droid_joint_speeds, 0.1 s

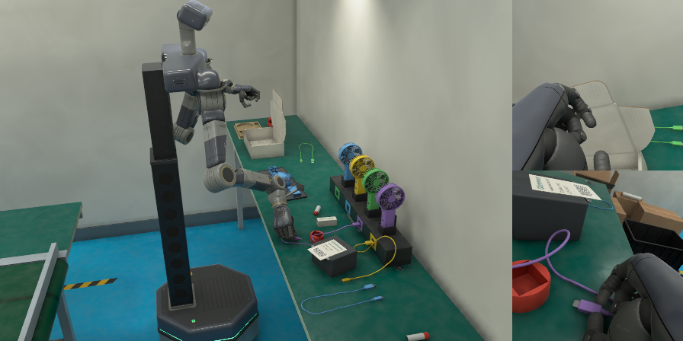R joints 87 40 -128 83 -10 -91 156, 344 -442 0, 30 -30 -91, -33 -92 19, 2, tips 18 34 106, 18 58 108, 6 44 69, -10 40 61, -21 40 55. L joints -27 -20 81 137 54 -75 -4, 352 349 305, 44 -16 -88, -86 -34 -37, 17, tips 17 -25 106, 17 -70 108, 6 -44 74, -10 -40 66, -22 -39 59. Torso joints 693. Base. Camera -78 -1961 1051, 16 89 -43, 98 -20 -4

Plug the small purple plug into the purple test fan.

[0.00, 0.00, 0.00, 0.00, 0.00, 0.00, 0.00, 1.00, 0.000, 0.000, 0.000, 0.000, 0.000, 0.000, 0.000, 0.000, 0.000, 0.000, 0.000, 0.000, 0.000, 0.000, 0.000, 0.00, 0.00, 0.00, 0.00, 0.00, 0.00, 0.00, 0.82, 0.000, 0.000, 0.000, 0.000, 0.000, 0.000, 0.000, 0.000, 0.000, 0.000, 0.000, 0.000, 0.000, 0.000, 0.000, 0.000, 0.000, 0.000, 0.00]
